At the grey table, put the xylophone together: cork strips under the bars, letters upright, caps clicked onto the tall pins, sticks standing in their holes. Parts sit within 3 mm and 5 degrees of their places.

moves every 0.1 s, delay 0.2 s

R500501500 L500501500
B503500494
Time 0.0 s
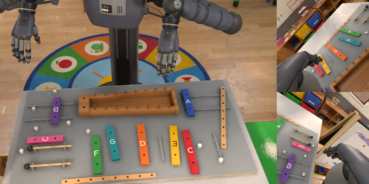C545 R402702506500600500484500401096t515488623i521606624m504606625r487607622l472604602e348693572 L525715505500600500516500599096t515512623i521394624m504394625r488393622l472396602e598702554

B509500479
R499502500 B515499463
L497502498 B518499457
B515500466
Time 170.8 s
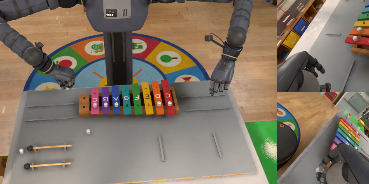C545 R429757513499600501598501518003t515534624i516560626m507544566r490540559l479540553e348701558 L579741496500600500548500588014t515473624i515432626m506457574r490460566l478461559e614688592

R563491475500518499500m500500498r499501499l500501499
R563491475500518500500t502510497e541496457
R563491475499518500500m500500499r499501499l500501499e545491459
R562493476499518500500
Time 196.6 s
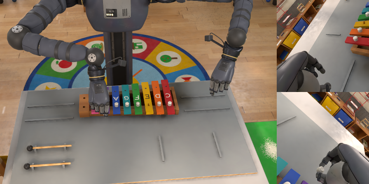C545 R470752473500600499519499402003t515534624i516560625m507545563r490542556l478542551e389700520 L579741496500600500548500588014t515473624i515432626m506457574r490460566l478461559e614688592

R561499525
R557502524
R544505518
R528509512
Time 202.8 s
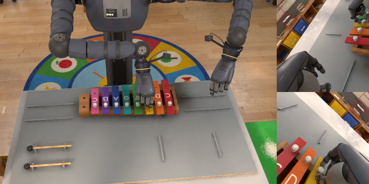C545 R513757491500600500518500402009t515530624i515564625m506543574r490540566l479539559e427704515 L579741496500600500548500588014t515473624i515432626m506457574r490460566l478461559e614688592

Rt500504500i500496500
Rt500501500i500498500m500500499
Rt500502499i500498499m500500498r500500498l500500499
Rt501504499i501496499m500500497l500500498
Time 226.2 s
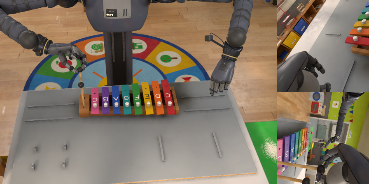C545 R443723504557550434580484557015t514533624i524562625m506563625r490543556l478542551e341700575 L579741496500600500548500588014t515473624i515432626m506457574r490460566l478461559e614688592

R500508500t501510497i499495498
R500506500
Rt503510498i499496499
Rt504511497m499493498
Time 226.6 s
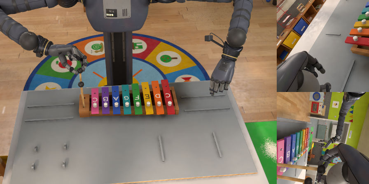C545 R443724504557550434580484557015t513532624i524562625m507563625r490543556l478542550e341700575 L579741496500600500548500588014t515473624i515432626m506457574r490460566l478461559e614688592

Rt504513497i499495499
Rt504515496i499493498m499492497
R500502500
R500499500t505514496m500491497
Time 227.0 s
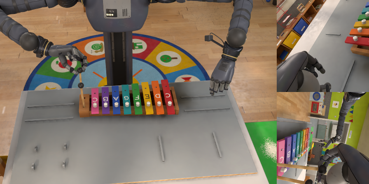C545 R443725504557549434580484557015t513532624i523562625m506564625r490543556l478542550e341700575 L579741496500600500548500588014t515473624i515432626m506457574r490460566l478461559e614688592

R500496500
R500494500t504511496i499494498m500493497
R500494500t501509497i499496498m500496498
R500496500t499509497
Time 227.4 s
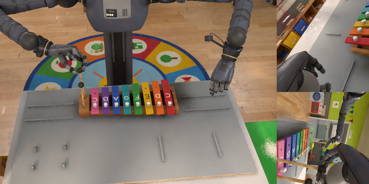C545 R443725504557550434580484557014t515533624i523562625m506563625r490543556l478542550e341700575 L579741496500600500548500588014t515473624i515432626m506457574r490460566l478461559e614688592

Ri499496499
hold
hold
hold
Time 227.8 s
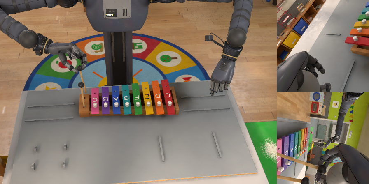C545 R443722504557550434580484557015t516533624i523562624m506563625r490543556l478542550e341700575 L579741496500600500548500588014t515473624i515432626m506457574r490460566l478461559e614688592

R500503501497500501500
R501505501494500502500
R501505500493500503500
R501505500493500503500
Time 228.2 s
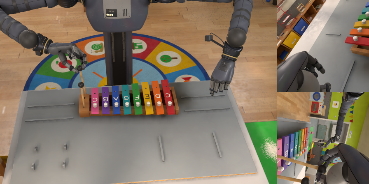C545 R443722504556549434580485558015t515533624i523562625m506563625r490543556l478542550e341700575 L579741496500600500548500588014t515473624i515432626m506457574r490460566l478461559e614688592

hold
hold
hold
hold
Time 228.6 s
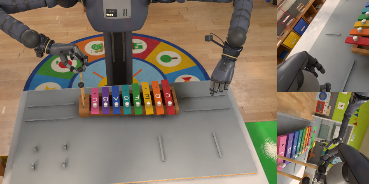C545 R444724504555545429581493558015t515533624i523562625m506563625r490543556l478542550e341700575 L579741496500600500548500588014t515473624i515432626m506457574r490460566l478461559e614688592

hold
R499501500501500501500
R499501500502500501500
hold
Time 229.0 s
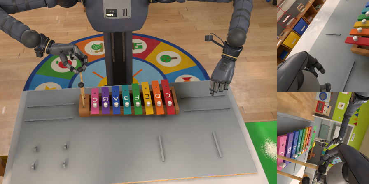C545 R444724504555545429581493558015t515533624i523562625m506563625r490543556l478542550e341700575 L579741496500600500548500588014t515473624i515432626m506457574r490460566l478461559e614688592

Rt499509498
hold
hold
R501501500
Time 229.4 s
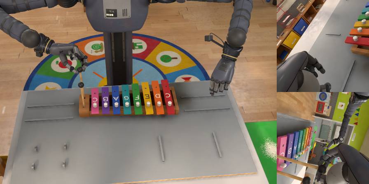C545 R444724504554547430581493558015t515532624i523562625m506563625r490543556l478542550e341700575 L579741496500600500548500588014t515473624i515432626m506457574r490460566l478461559e614688592

hold
hold
hold
R499501500501500499500
R499501500502500498500
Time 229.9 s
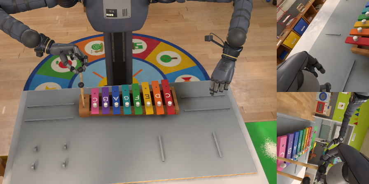C545 R444724504554546430581493558015t514532624i523562625m506563625r490543556l478542550e341700575 L579741496500600500548500588014t515473624i515432626m506457574r490460566l478461559e614688592

R499501500502500498500
hold
hold
R500503500
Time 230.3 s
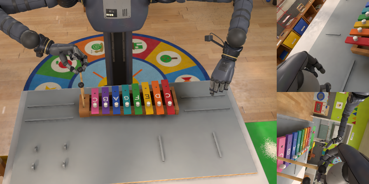C545 R444724504556547431581490558015t514532624i523562625m506563625r490543556l478542550e341700575 L579741496500600500548500588014t515473624i515432626m506457574r490460566l478461559e614688592

R500504500
R500507500
R500508500
R500506501
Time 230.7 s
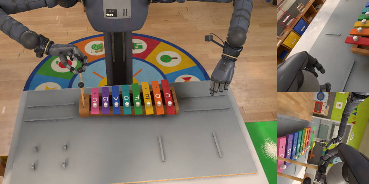C545 R444725504556547431581490558015t514532624i523562625m506563625r490543556l478542550e341700575 L579741496500600500548500588014t515473624i515432626m506457574r490460566l478461559e614688592

hold
hold
R500501500
R500502500t500508498i500496499m501496499
R500506500t499505498i500498499m501498499
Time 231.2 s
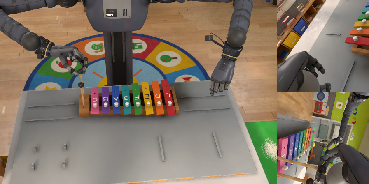C545 R444726504556547431581490558015t514532624i523562625m506563625r490543556l478542550e341701575 L579741496500600500548500588014t515473624i515432626m506457574r490460566l478461559e614688592

R499511500t499503499i500499500m501499500r500500501l501500501
R499513500t500502499m500499500r500499502l501499502
R500512500r500499503l501499503
R500509500t500502500i500499500r500499503
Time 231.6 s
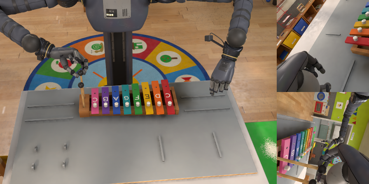C545 R444729504556547431581490558016t514532624i524562625m507564625r490543556l478542551e341701575 L579741496500600500548500588014t515473624i515432626m506457574r490460566l478461559e614688592

R500506500t500502500r500499503l500499502
Rt500501500i500501500l500499502
Rm500499500r500499502l500499502
Rr500500502l500500502
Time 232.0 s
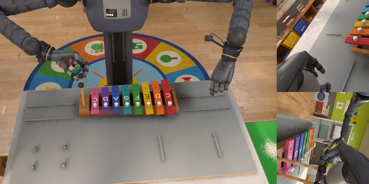C545 R444732504556547431581490558017t514531624i524562625m506564625r490542559l479540554e341702575 L579741496500600500548500588014t515473624i515432626m506457574r490460566l478461559e614688592

Rr500500502
Rl501500502
Rm500499499r500499502
Rt501501500
R500502500
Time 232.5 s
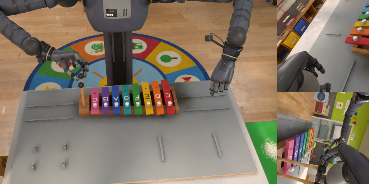C545 R444732504556547431581490558018t514531624i524563625m506565626r490541562l478540556e341702575 L579741496500600500548500588014t515473624i515432626m506457574r490460566l478461559e614688592

R500503500
hold
hold
hold
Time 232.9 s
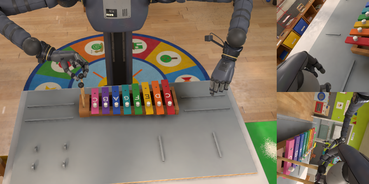C545 R444732504556547431581490558018t515531625i524563625m506564625r491540564l479539557e341702575 L579741496500600500548500588014t515473624i515432626m506457574r490460566l478461559e614688592

Rt500498500i500501500m500501500
hold
Rt500498500
Rt500498500m500501500
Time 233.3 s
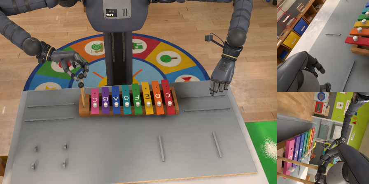C545 R444733504556547431581490558019t515530625i524564625m506565625r491540564l479539557e341702575 L579741496500600500548500588014t515473624i515432626m506457574r490460566l478461559e614688592

Ri500501500
Rt500498500
hold
Rt500498500m500501500
Ri500501500
Rt499498500
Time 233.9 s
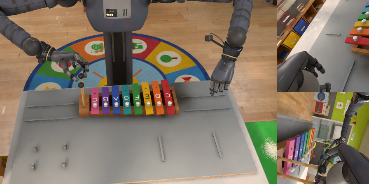C545 R444733504556547431581490558024t515527625i524565625m506566625r491540564l479539557e341702575 L579741496500600500548500588014t515473624i515432626m506457574r490460566l478461559e614688592

hold
Rm500501500
Rt500498500i500501500
R500501501
R501501501
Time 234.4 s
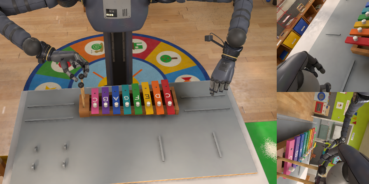C545 R444733504556547431581490558026t514525625i524566625m507567625r491540564l479539557e341702575 L579741496500600500548500588014t515473624i515432626m506457574r490460566l478461559e614688592

R501501502t500498500m500501500
R500500503i500501500
R497498505
R494496507t500499500
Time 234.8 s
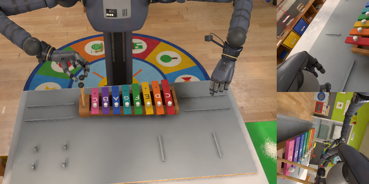C545 R444733505555547431581490558029t514523625i524567625m507568625r491540564l479539557e341702575 L579741496500600500548500588014t515473624i515432626m506457574r490460566l478461559e614688592

R492495510t500499500i500501500m500501500
R492494510
R495497507
Ri500501500m500501500
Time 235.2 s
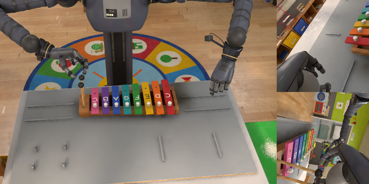C545 R442731507556547431581490558031t514522625i524568625m507569625r491540564l479539557e340699578 L579741496500600500548500588014t515473624i515432626m506457574r490460566l478461559e614688592

R500501500
Ri500501500
R500501498t501501500i500502500m500501500r500500502l500500502
R503502492
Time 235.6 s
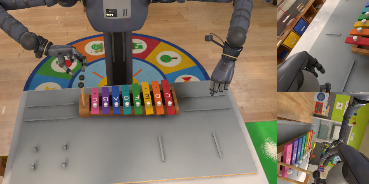C545 R441730509555547431581490558033t514522625i524569625m507570625r491540564l479539557e339697581 L579741496500600500548500588014t515473624i515432626m506457574r490460566l478461559e614688592

R506504486
R507505485
R507506489
R505505494
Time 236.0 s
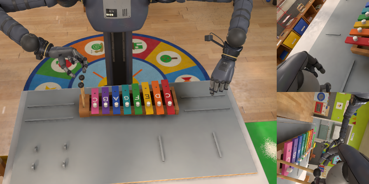C545 R442730506556547431581490558033t514522625i524571625m507571625r491540565l479539559e340700577 L579741496500600500548500588014t515473624i515432626m506457574r490460566l478461559e614688592

R503504497
hold
hold
hold
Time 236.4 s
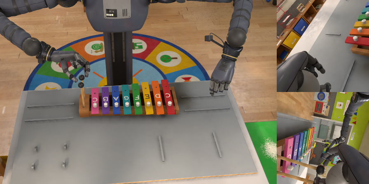C545 R444732503556547431581490558033t515522625i524571625m507571625r491540566l479539559e341703573 L579741496500600500548500588014t515473624i515432626m506457574r490460566l478461559e614688592

Rt500509500i500492500m500492500
Rt501503500i500499500m500499500
Rt501508498i499497499m500497499r500500499l500500499
Rt500505500i500495500m500495500r500500501l500499500
Rt500504500i500496500m500495500
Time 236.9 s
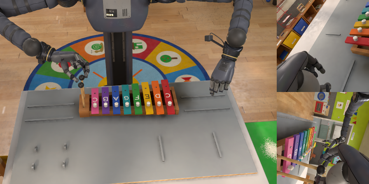C545 R444732503556547431581490558024t515527625i524567625m507566625r491540566l479539559e342703573 L579741496500600500548500588014t515473624i515432626m506457574r490460566l478461559e614688592

Rl500500501
Rt500499500i500497500m500499500
Rt500504499m500498499r499500499l500501500
Rt501509497i499496499m499496498r500500497l500500498
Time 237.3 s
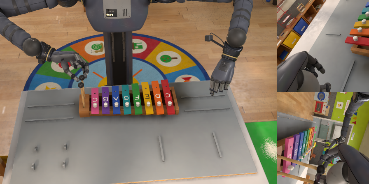C545 R444732503556547431581490558018t515530625i524564625m507564625r491540566l479539559e342703573 L579741496500600500548500588014t515473624i515432626m506457574r490460566l478461559e614688592

Rt501512497i499496499m499495498l501500497
R500501501499500499500t500508498i499497499m500497499r500500497
R499500503497500499500m500496499r500500497l501501497
R498499505496500499500i499496499r500500497
